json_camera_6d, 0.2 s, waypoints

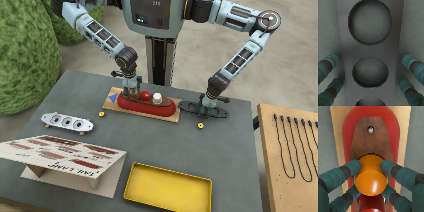R -130 -70 803, -1 53 85, 21 -83 52, 22, tips 19 -19 130, 19 19 131, -19 20 130, -19 -20 130. L 242 16 857, -6 52 85, -21 83 -52, 76, tips 19 46 131, 19 -46 131, -19 -46 131, -19 46 131. Base. Camera 1570, 1 -53 -85
{"right": {"position": [-0.130, -0.070, 0.803], "rotation": [-0.977, -0.189, 0.104, 0.215, -0.828, 0.518], "gripper": 0.022, "thumb": [0.019, -0.019, 0.130], "index": [0.019, 0.019, 0.131], "middle": [-0.019, 0.020, 0.130], "ring": [-0.019, -0.020, 0.130]}, "left": {"position": [0.242, 0.016, 0.857], "rotation": [0.975, 0.212, -0.062, -0.213, 0.830, -0.516], "gripper": 0.076, "thumb": [0.019, 0.046, 0.131], "index": [0.019, -0.046, 0.131], "middle": [-0.019, -0.046, 0.131], "ring": [-0.019, 0.046, 0.131]}, "base": [0.000, 0.000, 0.000]}

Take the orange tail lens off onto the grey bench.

{"right": {"position": [-0.135, -0.093, 0.767], "rotation": [-0.980, -0.177, 0.096, 0.201, -0.829, 0.522], "gripper": 0.007, "thumb": [0.019, -0.014, 0.129], "index": [0.019, 0.009, 0.128], "middle": [-0.019, 0.011, 0.128], "ring": [-0.019, -0.011, 0.128]}, "left": {"position": [0.209, -0.011, 0.819], "rotation": [0.975, 0.212, -0.062, -0.213, 0.830, -0.516], "gripper": 0.076, "thumb": [0.019, 0.047, 0.131], "index": [0.019, -0.047, 0.131], "middle": [-0.019, -0.046, 0.131], "ring": [-0.019, 0.047, 0.131]}, "base": [0.000, 0.000, 0.000]}
